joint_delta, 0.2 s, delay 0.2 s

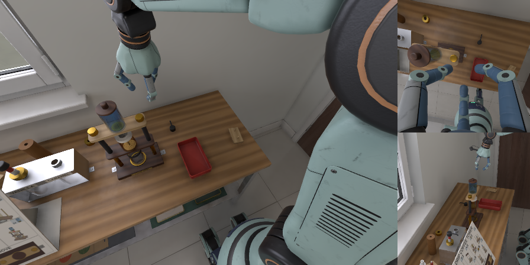R joints -22 2 93 -4 63 133, 452 170 395, 23 9 -97, -33 -93 -16, 49, tips 0 -32 146, 28 16 147, -28 16 146. Torso joints 255. Base. Camera 40 181 713, 53 -23 -81, -40 -92 0

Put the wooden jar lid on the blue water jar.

R506493514496490496501t500500500i500500500m500500500
